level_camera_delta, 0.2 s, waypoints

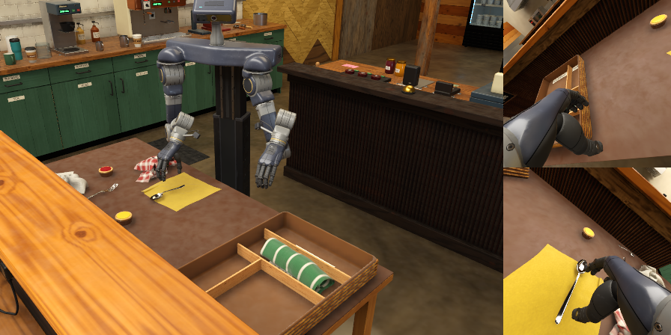R -341 886 1729, 4 100 -8, -65 -4 -76, 79, tips 15 2 124, 24 95 126, 6 97 125, -10 40 66, -21 39 60. L 58 791 1503, 0 100 0, 52 0 86, 75, tips 16 -2 124, 21 -92 125, 4 -92 125, -12 -93 121, -28 -94 108. Base. Camera 964, 0 44 90, 100 0 0

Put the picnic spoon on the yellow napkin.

R494500494500482501484t500506500i500490500m500488500r500499500l500500500 L499500500500500500501i501499500m500500500r500500500l500500500 B500500500
